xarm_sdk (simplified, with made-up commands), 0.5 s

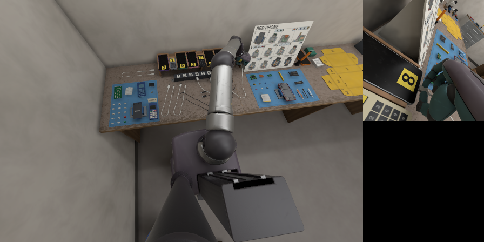R 679 -408 71, -1 -10 -100, -3 -99 10, 0, tips 16 36 106, 18 58 108, 6 45 63, -10 43 56, -22 41 51. Base. Camera -3 145 793, 36 -5 -93, -13 -99 0
arm.set_servo_cartesian([678.6, -407.7, 71.5, 174.3, 0.3, -1.8])
arm.set_gripper_position(3)
arm.move_thumb(16.4, 35.8, 105.6)
arm.move_index(18.3, 57.6, 108.2)
arm.move_middle(6.4, 44.8, 62.8)
arm.move_ring(-10.2, 42.9, 56.3)
arm.move_little(-21.7, 41.4, 50.9)
base.move(0.0, 0.0, 0.0)

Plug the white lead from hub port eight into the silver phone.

arm.set_servo_cartesian([679.2, -407.9, 71.3, 174.3, 0.2, -1.5])
arm.set_gripper_position(7)
arm.move_thumb(16.4, 34.3, 105.7)
arm.move_index(18.3, 58.1, 108.2)
arm.move_ring(-10.5, 42.4, 56.1)
arm.move_little(-21.1, 41.0, 51.1)
base.move(0.2, 0.0, 0.0)
